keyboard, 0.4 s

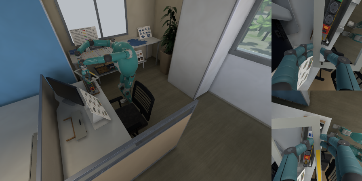R -780 837 1460, 4 100 4, 66 -6 75, 14, tips 0 -16 145, 12 16 146, -12 16 146. L -634 834 1170, -4 100 -7, 66 8 75, 14, tips 0 16 145, 12 -15 146, -12 -15 147. Base. Camera 1815, -2 66 75, 100 3 0

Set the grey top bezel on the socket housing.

R> d11 f46 w13 e7 x14 L> a22 f45 s2 e6 x14
